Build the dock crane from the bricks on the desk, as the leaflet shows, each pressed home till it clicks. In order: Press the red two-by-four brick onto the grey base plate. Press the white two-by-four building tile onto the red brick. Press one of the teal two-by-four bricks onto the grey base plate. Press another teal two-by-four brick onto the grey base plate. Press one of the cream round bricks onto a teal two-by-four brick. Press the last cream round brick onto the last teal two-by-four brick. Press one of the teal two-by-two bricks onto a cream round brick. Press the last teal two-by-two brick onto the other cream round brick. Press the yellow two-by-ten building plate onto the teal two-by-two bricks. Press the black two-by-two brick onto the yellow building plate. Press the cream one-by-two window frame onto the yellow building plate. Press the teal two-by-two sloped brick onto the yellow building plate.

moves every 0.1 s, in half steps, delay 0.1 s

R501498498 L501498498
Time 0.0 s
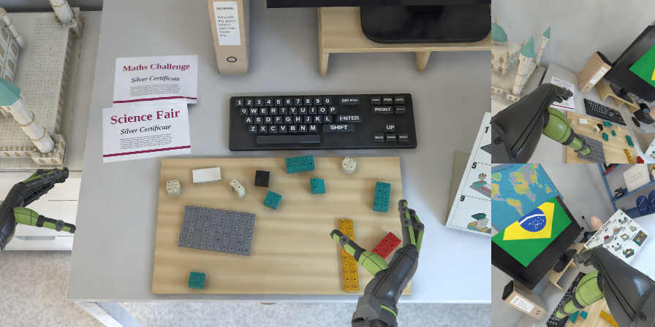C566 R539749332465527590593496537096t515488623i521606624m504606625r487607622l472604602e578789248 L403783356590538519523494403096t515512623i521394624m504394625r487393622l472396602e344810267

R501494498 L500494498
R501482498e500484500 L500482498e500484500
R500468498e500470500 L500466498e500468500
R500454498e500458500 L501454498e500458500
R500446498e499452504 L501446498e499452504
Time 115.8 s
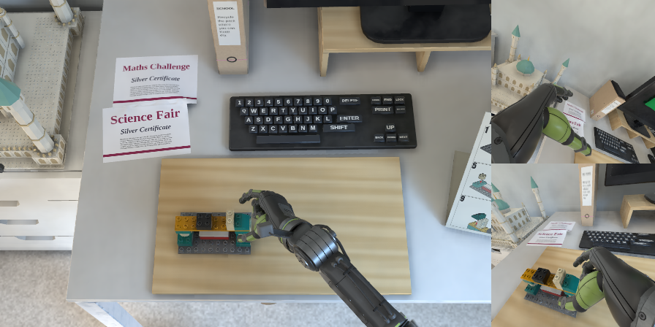C566 R485821360433574503504500600047t516504624i515590625m506543571r490540561l478540556e564791276 L376753373584538537543494410096t515512623i521394624m504394625r487393622l472396602e336781273

R577450476500526500500t499500500r500500502l500500502
R589458474500530502500m500500501r500500502
R595466472500532502500r500500502
R597472471500532500500r500500502l501500501
R599474471500532500500
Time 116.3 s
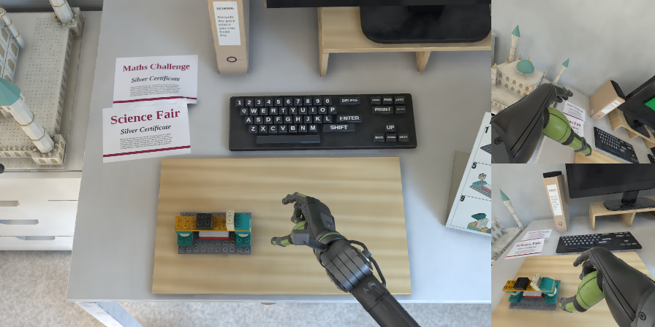C566 R507810354436574520529500596048t515503624i514590625m506543574r490540565l478539559e575781262 L376753373584538537543494410096t515512623i521394624m504394625r487393622l472396602e336781273

R597476473500532500500
R597476473500534500500e517456427
R599478471500534500500e500474422
R601480469500534500500
R599480471500532500500
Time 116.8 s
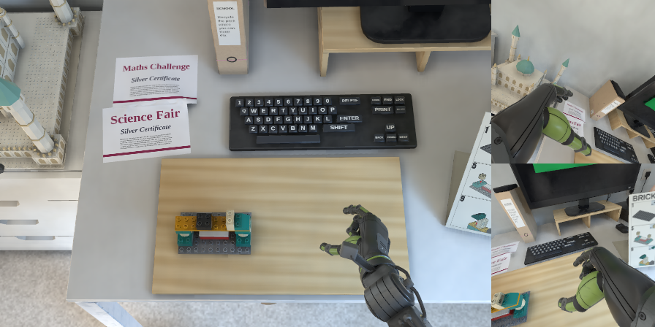C566 R533803347444574538556500583048t515503624i514590625m506543574r490540566l479540559e581767242 L376753373584538537543494410096t515512623i521394624m504394625r487393622l472396602e336781273

R595480474500532500500
R587480476500530500500
R565482481500524500500
R545484486500516500500
R524492493
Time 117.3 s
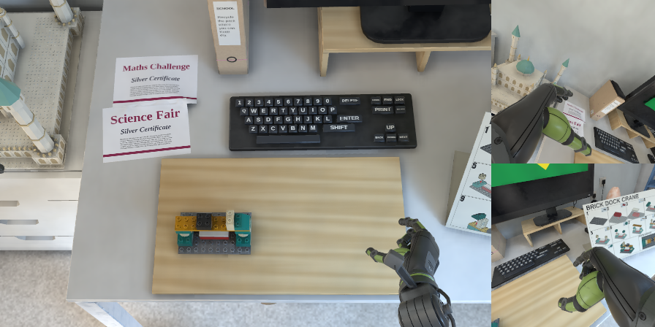C566 R554797341455573551575500566048t515503624i514590625m506543574r490540566l479540559e576768226 L376753373584538537543494410096t515512623i521394624m504394625r487393622l472396602e336781273

hold
R502498500500502500500
R500498500
hold
hold
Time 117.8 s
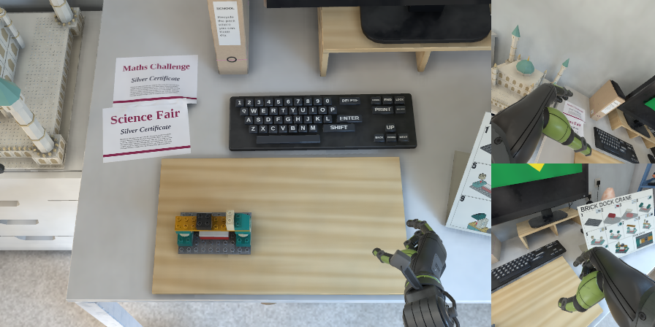C566 R556797341456573552577500564048t515503624i514590625m506543574r490540566l479540559e575769225 L376753373584538537543494410096t515512623i521394624m504394625r487393622l472396602e336781273

hold
hold
hold
hold
hold
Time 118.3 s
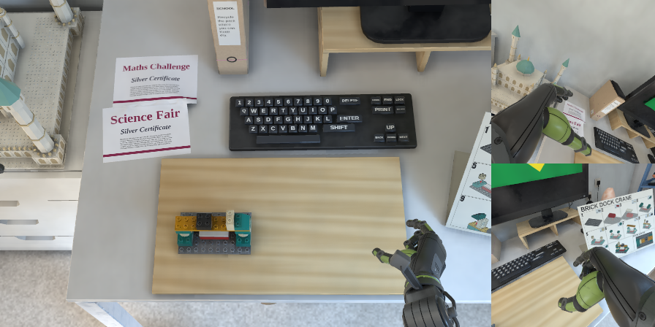C566 R556797341456573552577500564048t515503624i514590625m506543574r490540566l479540559e575769225 L376753373584538537543494410096t515512623i521394624m504394625r487393622l472396602e336781273

hold
hold
hold
hold
hold
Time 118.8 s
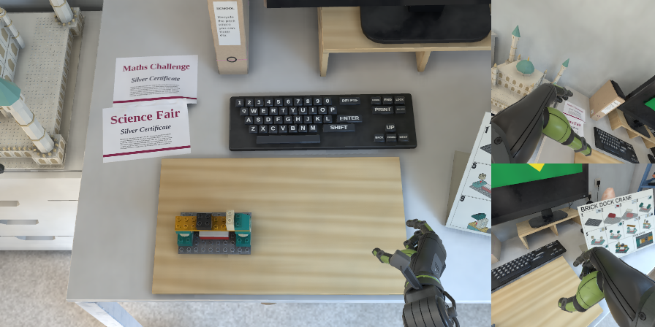C566 R556797341456573552577500564048t515503624i514590625m506543574r490540566l479540559e575769225 L376753373584538537543494410096t515512623i521394624m504394625r487393622l472396602e336781273

done
